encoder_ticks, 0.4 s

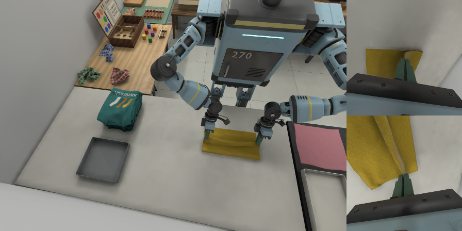R joints 95 32 -127 114 -142 61 17, 422 -156 853, 44 -1 -90, 90 0 44, 3. L joints 88 30 -118 115 38 -68 14, 406 124 852, 42 -1 -91, 91 2 42, 3. Torso joints 512. Base. Camera 837 -239 1741, -50 -13 -86, -19 98 -3
3130,2407,605,3348,434,2744,2236,3,3050,2393,701,3352,2484,1280,2212,3,512,0,0,2048

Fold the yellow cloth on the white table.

3091,2412,594,3401,321,2815,2311,6,3024,2389,671,3401,2380,1227,2292,6,512,0,0,2048
